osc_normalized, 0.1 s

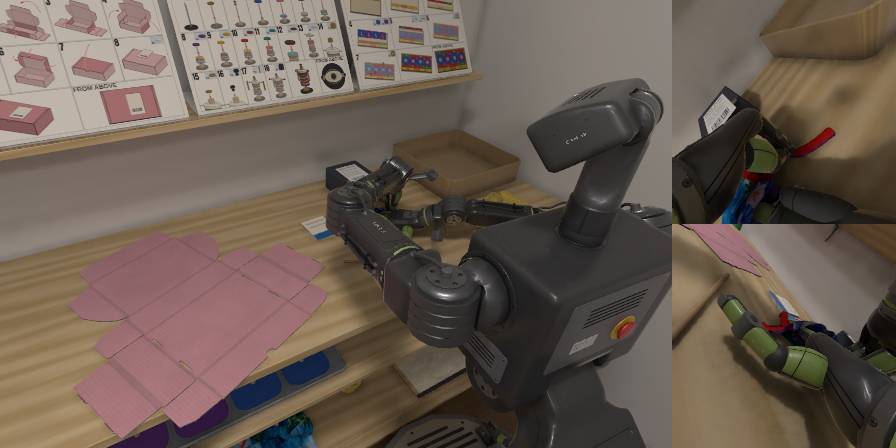R 548 -13 717, 27 21 -94, 62 71 34, 96, tips 120 35 37, 26 142 99, 4 149 106, -17 145 98, -24 37 55. L 632 -66 764, 0 -3 -100, -94 33 -1, 0, tips 15 -48 122, 24 -45 124, 6 -48 123, -10 -43 56, -22 -42 51. Base. Camera -291 546 1466, 75 -34 -57, -40 -91 2

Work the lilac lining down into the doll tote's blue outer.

[0.000, 0.000, 0.000, 0.000, 0.000, 0.000, -1.00, 0.000, 0.000, 0.000, 0.000, 0.000, 0.000, 0.000, 0.000, 0.000, 0.000, 0.000, 0.000, 0.000, 0.000, 0.000, -0.007, -0.014, 0.000, 0.000, 0.000, 0.000, 1.00, 0.000, 0.000, 0.000, 0.000, 0.000, 0.000, 0.000, 0.000, 0.000, 0.000, 0.000, 0.000, 0.000, 0.000, 0.000, 0.000, 0.000, 0.000]
